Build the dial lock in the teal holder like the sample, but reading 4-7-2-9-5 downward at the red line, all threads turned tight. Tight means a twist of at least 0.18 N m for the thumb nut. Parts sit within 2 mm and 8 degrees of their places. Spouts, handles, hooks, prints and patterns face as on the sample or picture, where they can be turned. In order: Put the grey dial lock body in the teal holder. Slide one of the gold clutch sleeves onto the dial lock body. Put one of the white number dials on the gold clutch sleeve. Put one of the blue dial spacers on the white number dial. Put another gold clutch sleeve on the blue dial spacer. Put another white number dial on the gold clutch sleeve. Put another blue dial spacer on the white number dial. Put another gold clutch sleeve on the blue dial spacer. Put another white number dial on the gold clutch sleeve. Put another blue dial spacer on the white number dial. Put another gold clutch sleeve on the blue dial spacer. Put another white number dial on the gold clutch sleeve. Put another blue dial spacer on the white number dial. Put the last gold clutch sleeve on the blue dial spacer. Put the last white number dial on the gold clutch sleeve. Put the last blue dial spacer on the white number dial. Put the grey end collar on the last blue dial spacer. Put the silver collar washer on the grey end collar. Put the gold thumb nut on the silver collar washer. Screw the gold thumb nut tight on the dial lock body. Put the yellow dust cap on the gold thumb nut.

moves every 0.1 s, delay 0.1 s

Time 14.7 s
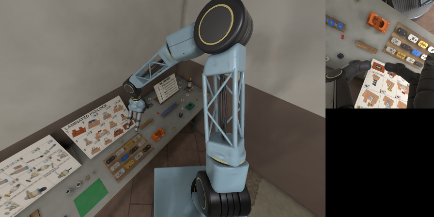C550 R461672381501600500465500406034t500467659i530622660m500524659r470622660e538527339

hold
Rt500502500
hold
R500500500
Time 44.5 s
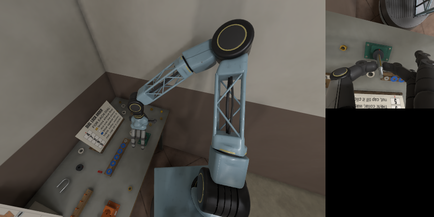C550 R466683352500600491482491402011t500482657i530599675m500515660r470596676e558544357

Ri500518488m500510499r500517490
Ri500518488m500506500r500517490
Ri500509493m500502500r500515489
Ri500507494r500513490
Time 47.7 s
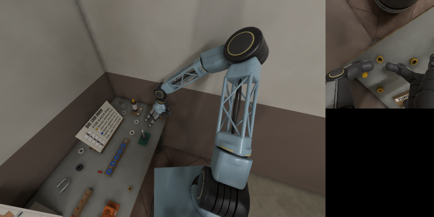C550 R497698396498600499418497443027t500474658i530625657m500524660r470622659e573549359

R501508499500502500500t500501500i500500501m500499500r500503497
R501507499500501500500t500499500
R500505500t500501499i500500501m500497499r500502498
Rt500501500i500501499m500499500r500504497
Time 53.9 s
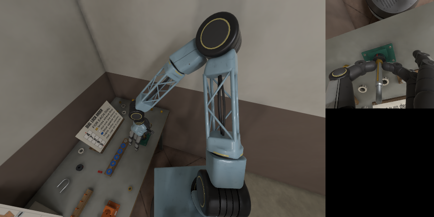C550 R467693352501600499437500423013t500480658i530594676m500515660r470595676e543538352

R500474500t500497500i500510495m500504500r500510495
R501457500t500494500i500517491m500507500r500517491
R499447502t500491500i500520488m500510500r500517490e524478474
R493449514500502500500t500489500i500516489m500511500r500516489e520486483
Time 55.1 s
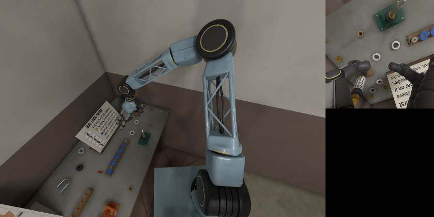C550 R450678383500600497426498433043t500465658i530625657m500532660r470619662e544545359

R495542509501504501500r500503497
R498530504r500506494e491516510
R499520501501501501500e496510506
R501510499e499504502
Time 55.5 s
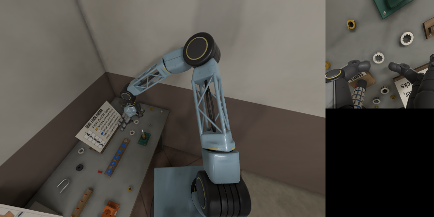C550 R448695388498600497422497437043t500465658i530625657m500532660r470617663e537556366

Re499500500
hold
hold
R500504501t500504500m500496500
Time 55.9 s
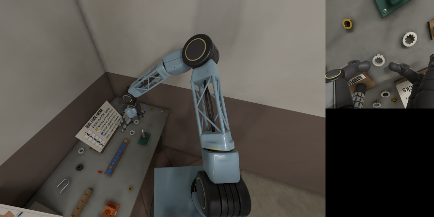C550 R448698388498600498422497438043t500465658i530625657m500532660r470619662e537556367

R500508501t500503499i500499501m500497499r500505495
R500510501t500503500i500500501m500499500r500506495
R501508500t500501500m500499500
R501506500t500502499i500498502m500496499r500504496
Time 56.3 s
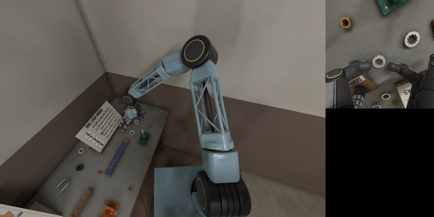C550 R448700388498600498422497438038t500468658i530625657m500529660r470619662e536558368

R500505500t500501500i500499500m500499500r500503497
Rm500498500r500501499
Ri500502498m500501501
Ri500505496r500501499
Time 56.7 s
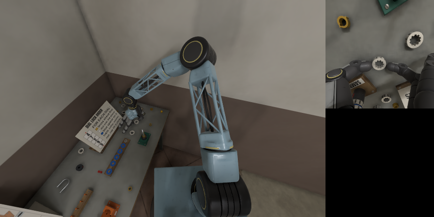C550 R448703388498600498422497438035t500469658i530621660m500527660r470624657e535559368

Ri500505496
Rt500502500m500498500
Rt500505500m500495500
Rt500505500
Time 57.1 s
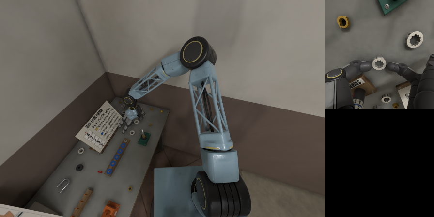C550 R448702388498600498422497438035t500469658i530624657m500528660r470625657e535559368

Rt500504500m500495500
Rt500499500m500499500
Rt500500499i500500499m500496498r500498502
R500498500t500501498i500497502m500495497r500494506
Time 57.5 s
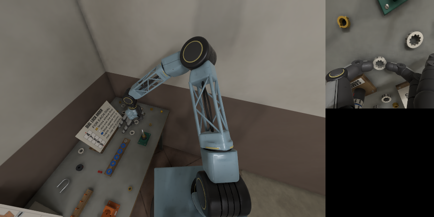C550 R448702388498600498422497438028t500473658i530623658m500524661r470625657e535559368

R501488499500503500500i500496504r500493506
R501474499500508500500t500504498i500497503m500495498r500493506e506483489
R502457496500521500500i500497502m500494498r500492506e507469479
R504447493500533499500t500505498i500495504r500492506e505458468
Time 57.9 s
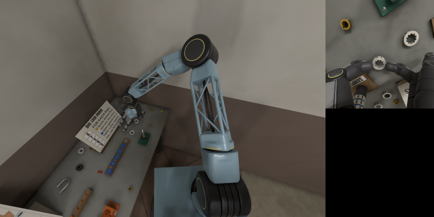C550 R448697388497600498419497442028t500472658i530618663m500523659r470619662e536555366

R507445487500541499500i500495504m500492497r500492506e503451459
R510449481500544499500t500506498i500497502r500492505e503452455
R514456476499545500500i500497502r500493505e503454452
R518464470499544500500e502457449
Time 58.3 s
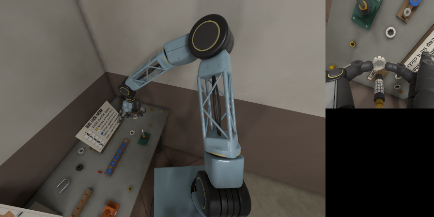C550 R450676383497600501400498492028t500472658i530611668m500523660r470610669e538536350

R522471465499544499500i500497502r500495503
R524479459499543499500i500497502r500500499
R526487455499543499500
R525495458499537500500r500499500
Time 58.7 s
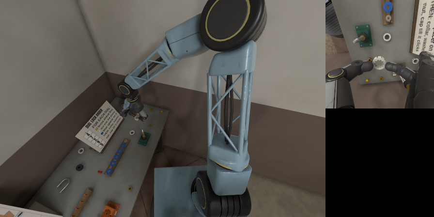C550 R459663369498600502415497553028t500472658i530608670m500523660r470603673e538519327

R522502464499529500500r500494503
R515508476499518500500r500492504
R508510487499511499500
R503508496r500495502
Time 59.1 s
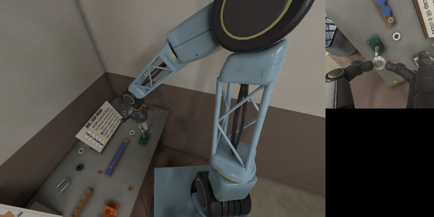C550 R467663354499600503446497584028t500472658i530607671m500523660r470600674e537511311

R501504499499502500500
hold
hold
R498509500499495500500
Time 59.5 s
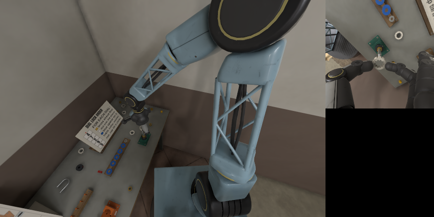C550 R468665353499600502450498587028t500472658i530607671m500523660r470596676e536511311

R497519500498492501500
R498526501
R500527500e492513524
R500528499
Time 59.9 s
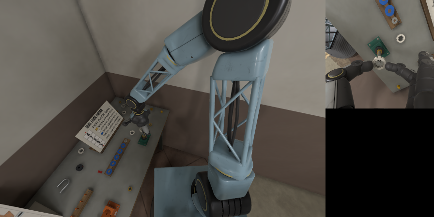C550 R467672353498600499444500583028t500472658i530607671m500523660r470595676e535514318

R500527500
R500521500
R500514499
R501507500
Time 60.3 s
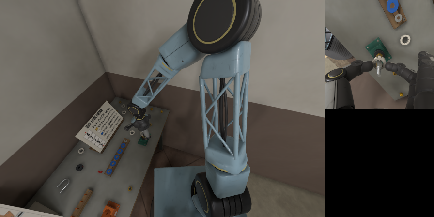C550 R467683353498600499444500583028t500472658i530607671m500523660r470595676e530519326

hold
hold
hold
R499504500501499499500
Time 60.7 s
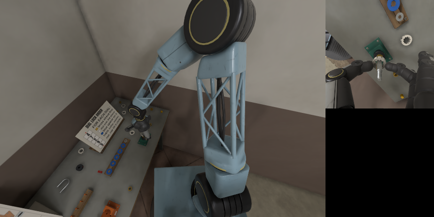C550 R467685353498600500444499583028t500472658i530607671m500523660r470595676e529520327

R499508501502499498500
R499511500
R500511500
R501509500
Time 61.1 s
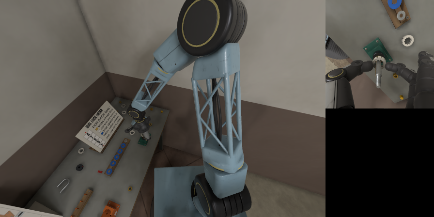C550 R467688353500600501443499583028t500472658i530607671m500523660r470595676e526521328

R500507500
R500506500
R500506500
R500506500
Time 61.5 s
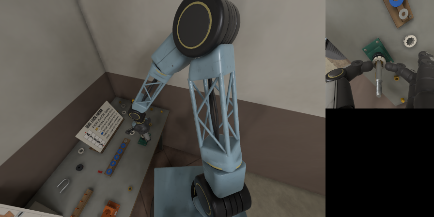C550 R467691353500600501443499582028t500472658i530607671m500523660r470595676e523523330

R500504500501501500500
R500502500
hold
hold
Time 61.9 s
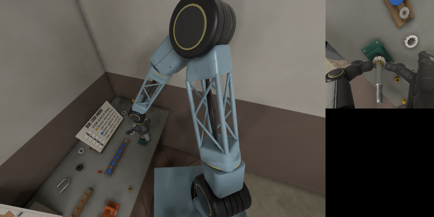C550 R467693353500600502444498583028t500472658i530607671m500523660r470595676e522524330

Rt500504498m500494498
R500501500t500501499m500498499
Rt500499500m500501500
R500497500
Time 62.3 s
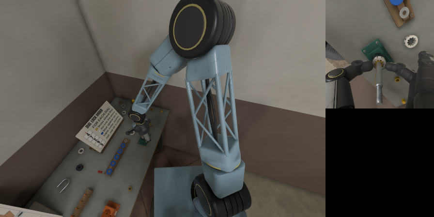C550 R467693353500600502444498583028t500472658i530607671m500523660r470595676e521524330

R500486500t500499500m500502500
R501473500t500497500i500505497m500504500r500508496
R501457500t500494500i500510493m500507500r500516491
R498446498t500495500i500513490r500517490
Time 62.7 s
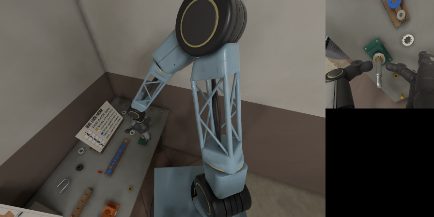C550 R467685353500600502444498583032t500471658i530608670m500526660r470599674e525521327

R489449487499497500500i500512491r500516490e522480468
R477461473499494500500i500509492r500513491e509487474
R466480460499490500500i500508493r500510492
R459492451499488500500r500508494
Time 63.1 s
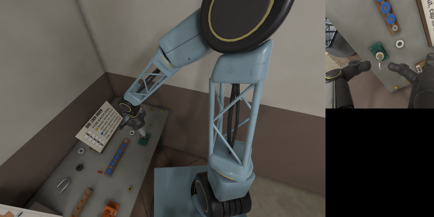C550 R461667346499600502440498580041t500467657i530621660m500531660r470618662e533513313

R456500448499486499500i500502498r500505496
R456502448499485499500
R456505448499484500500
R457509448499484501500r500501498
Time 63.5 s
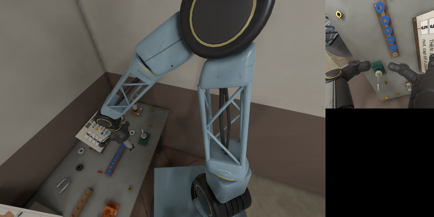C550 R443666325500600502425499566042t500466658i530624657m500531660r470623658e523513311

R458517450498485500500
R460525453499485500500r500503497e455522515
R466537461499486501500r500505496e451527515
R474545468499487501500e450530512
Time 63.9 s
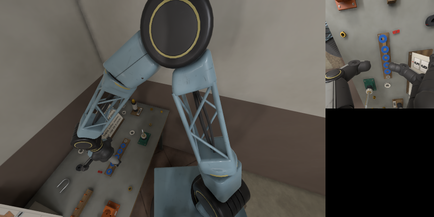C550 R425675305501600501412500547042t500466658i530624657m500531660r470621661e507520315

R484546480499490501500r500504496e457528509
R491540489500493501500r500501499e467524507
R498529497500496501500e479516505
R500519500500498501500
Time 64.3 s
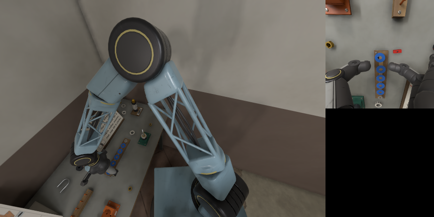C550 R419692298501600500406501535042t500466658i530624657m500531660r470625656e488532320

R500509501
hold
hold
hold
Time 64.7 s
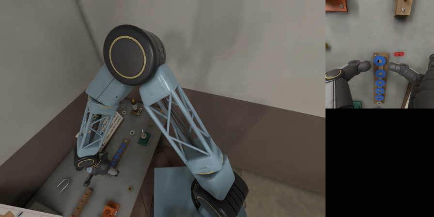C550 R419696298500600500406500534042t500466658i530624657m500531660r470625657e485535320

R500504501t500505500m500497500
R499507502t500503500i500499501m500498499r500499501
R499509501t500504499i500495504m500495498r500496504
R500508501t500502500i500501500m500498500r500499500
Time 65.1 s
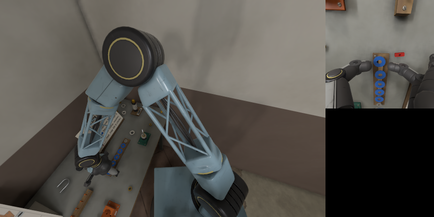C550 R418698298500600500406500534037t500469658i530624657m500529660r470625657e484535321

R501507500t500501500i500501500m500498500
R501505500i500503498m500500501r500502498
Rm500499500
R500500500t500502499i500498502m500496499r500503497
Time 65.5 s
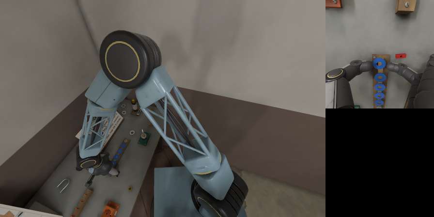C550 R419701298500600500406500535034t500470658i530625657m500527659r470620661e482537321

Rt500501500i500500499m500500501r500505496
Rm500501501
Rt500501501i500501499m500500501
Rt500504500m500496500r500503497
Rt500505500
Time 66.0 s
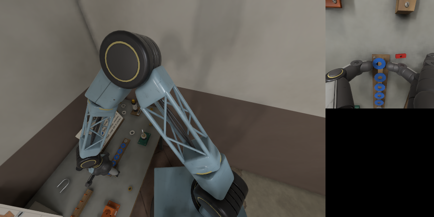C550 R419700298500600500406500534032t500471658i530621661m500526660r470623659e482537321

Rt500501499i500503497m500498499
Rt500503499i500499500m500496498r500500499
Rt500504498i500495504m500493497r500496503
R500498500t500503499i500495504m500496498r500495504
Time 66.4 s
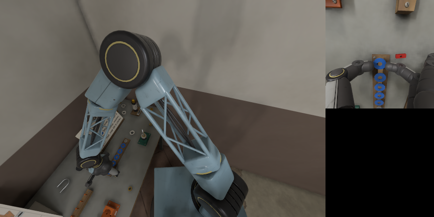C550 R419700298500600500406500534026t500474657i530621660m500523659r470620661e482537321

R500488500i500497502m500496499r500497502
R501475501
R505458505
R509448510
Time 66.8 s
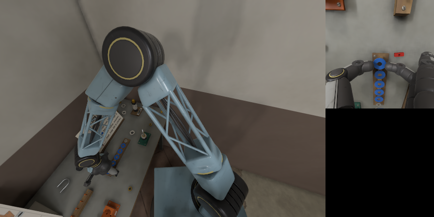C550 R419696298500600500406500534025t500474658i530611668m500522660r470611668e485534320

R516447519e549473499
R522452526
R529461535e548474487
R535468540e541472471
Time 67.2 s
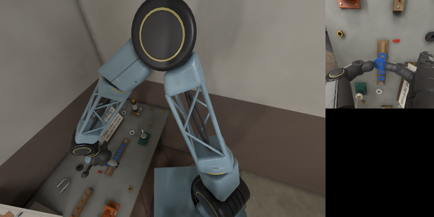C550 R424675305499600500406499534025t500474658i530609669m500522660r470609669e504523318

R539476544e535475469
R541483548e533483481
R543490551500500499500
R543495551
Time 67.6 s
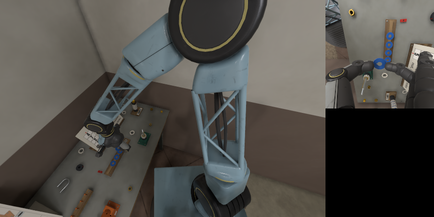C550 R440664323499600500406499534025t500474658i530609669m500522660r470609669e520513308

R543498550
R542500549
R537502543
R530505534
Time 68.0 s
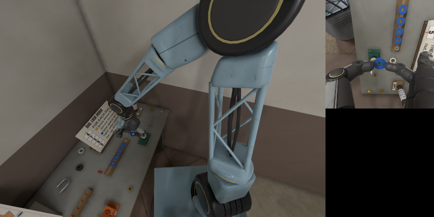C550 R458663343499600499406500534025t500474658i530609669m500522660r470609669e532511309

R520508522
R511509513
R505507505
R501503501501499500500
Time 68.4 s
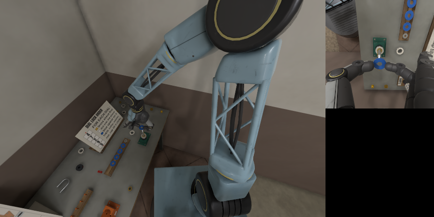C550 R467666353500600499406500534025t500474658i530609669m500522660r470609669e535512313

R500501500
R500500500
hold
R499503498500500498500
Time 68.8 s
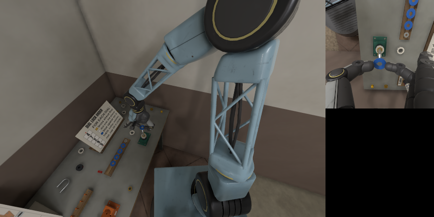C550 R468667354500600500406500533025t500474658i530609669m500522660r470609669e535512314

R497509497500498497500
R497514498499498497500
R499515499
R500514499
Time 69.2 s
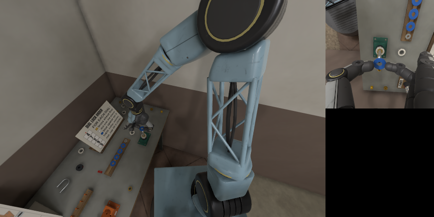C550 R467670353503600500405503532025t500474658i530609669m500522660r470609669e533514317

R500514499
R501514500
R501515500
R500518500
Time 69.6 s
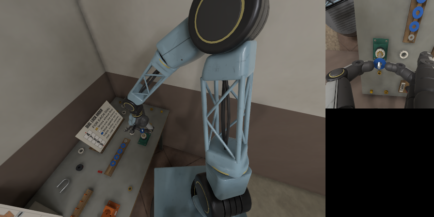C550 R467676353503600499405503532025t500474658i530609669m500522660r470609669e530517321

R500522500
R500525501
R500524501
R500520500
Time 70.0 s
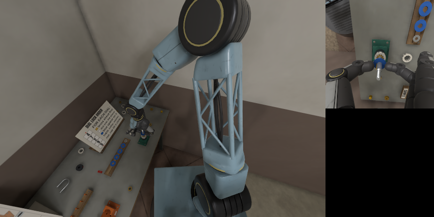C550 R467685353503600499405503532025t500474658i530609669m500522660r470609669e525521327

R500514500
R500507500
hold
hold
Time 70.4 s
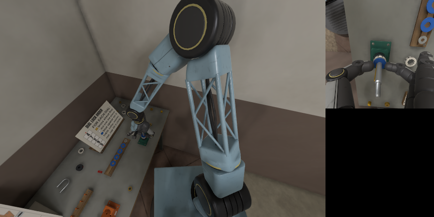C550 R467691353503600499405503532025t500474658i530609669m500522660r470609669e522524330

R500501500m500497499
Rt500501499i500503498m500499499r500503498
Rt500499500i500501500m500501500r500501500
R500497500
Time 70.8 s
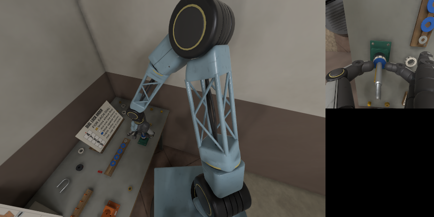C550 R467692353503600499405503532025t500474658i530609669m500522660r470609669e521524330

R500487500t500499500
R500475500t500498500i500503498m500503500r500503498
R501460500t500497500i500509494m500504500r500509494e524482479
R500451497t500497500i500511492r500511491
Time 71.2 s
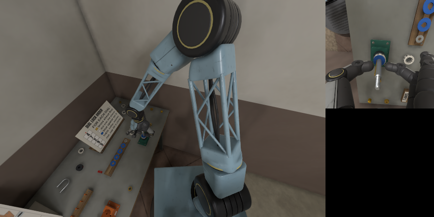C550 R467686353503600499405503532027t500473658i530610669m500523660r470610669e524521327

R498452485500501500500r500508494
R495461470i500506495r500508493
R491477453500501500500i500505495m500501500r500508493
R490491442500502500500
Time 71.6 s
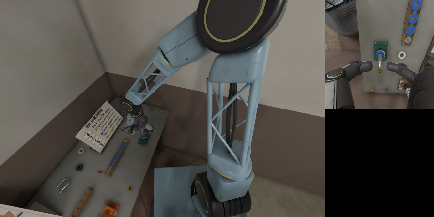C550 R466668347503600500405502532033t500471658i530621661m500527660r470619662e532512312

R490499437501503501500i500502498
R490501437501503501500i500503497
R490502437501503501500i500503497
R489504438500503501500i500505496
